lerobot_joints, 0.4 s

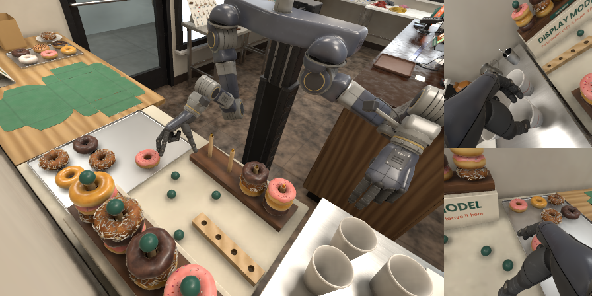R joints -70 27 46 112 -36 -84 55, 491 -33 120, 31 39 -87, 79 -62 0, 96, tips 15 -12 123, 24 104 125, 6 106 126, -10 40 66, -21 39 60. L joints 98 76 -53 100 84 -91 -5, 375 485 258, 0 0 -100, -100 0 0, 39, tips 15 -20 125, 24 -74 125, 6 -74 125, -10 -40 66, -21 -39 59. Torso joints 582. Base. Camera 868 415 689, -60 -42 -68, -64 76 9
{"right_j1.pos": -69.8, "right_j2.pos": 27.2, "right_j3.pos": 46.2, "right_j4.pos": 112.5, "right_j5.pos": -35.9, "right_j6.pos": -84.2, "right_j7.pos": 55.3, "right_grip.pos": 100, "right_thumb_x.pos": 14.9, "right_thumb_y.pos": -12.1, "right_thumb_z.pos": 123.0, "right_index_x.pos": 23.6, "right_index_y.pos": 104.2, "right_index_z.pos": 124.8, "right_middle_x.pos": 6.1, "right_middle_y.pos": 105.6, "right_middle_z.pos": 125.7, "right_ring_x.pos": -9.8, "right_ring_y.pos": 40.1, "right_ring_z.pos": 66.3, "right_little_x.pos": -21.2, "right_little_y.pos": 38.8, "right_little_z.pos": 59.8, "left_j1.pos": 98.1, "left_j2.pos": 76.4, "left_j3.pos": -53.4, "left_j4.pos": 99.8, "left_j5.pos": 84.4, "left_j6.pos": -90.7, "left_j7.pos": -5.0, "left_grip.pos": 41, "left_thumb_x.pos": 14.6, "left_thumb_y.pos": -19.8, "left_thumb_z.pos": 124.7, "left_index_x.pos": 24.1, "left_index_y.pos": -73.9, "left_index_z.pos": 125.2, "left_middle_x.pos": 6.4, "left_middle_y.pos": -74.4, "left_middle_z.pos": 125.2, "left_ring_x.pos": -10.3, "left_ring_y.pos": -40.1, "left_ring_z.pos": 65.7, "left_little_x.pos": -21.3, "left_little_y.pos": -39.4, "left_little_z.pos": 59.1, "t1.pos": 581.6, "forward.pos": 0.0, "left.pos": 0.0, "turn_left.pos": 0.0}

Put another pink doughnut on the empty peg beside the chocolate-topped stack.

{"right_j1.pos": -58.8, "right_j2.pos": 22.6, "right_j3.pos": 53.7, "right_j4.pos": 111.6, "right_j5.pos": -21.4, "right_j6.pos": -77.2, "right_j7.pos": 43.3, "right_grip.pos": 100, "right_thumb_x.pos": 15.0, "right_thumb_y.pos": -11.9, "right_thumb_z.pos": 123.0, "right_index_x.pos": 23.6, "right_index_y.pos": 105.5, "right_index_z.pos": 124.6, "right_middle_x.pos": 6.0, "right_middle_y.pos": 105.8, "right_middle_z.pos": 125.7, "right_ring_x.pos": -9.8, "right_ring_y.pos": 40.2, "right_ring_z.pos": 65.6, "right_little_x.pos": -21.0, "right_little_y.pos": 39.1, "right_little_z.pos": 59.6, "left_j1.pos": 98.2, "left_j2.pos": 76.3, "left_j3.pos": -53.5, "left_j4.pos": 99.8, "left_j5.pos": 84.3, "left_j6.pos": -90.6, "left_j7.pos": -5.0, "left_grip.pos": 41, "left_thumb_x.pos": 14.7, "left_thumb_y.pos": -19.9, "left_thumb_z.pos": 124.7, "left_index_x.pos": 24.1, "left_index_y.pos": -74.0, "left_index_z.pos": 125.2, "left_middle_x.pos": 6.3, "left_middle_y.pos": -74.4, "left_middle_z.pos": 125.1, "left_ring_x.pos": -10.3, "left_ring_y.pos": -40.1, "left_ring_z.pos": 65.7, "left_little_x.pos": -21.7, "left_little_y.pos": -39.4, "left_little_z.pos": 58.5, "t1.pos": 582.1, "forward.pos": 0.0, "left.pos": 0.0, "turn_left.pos": 0.0}
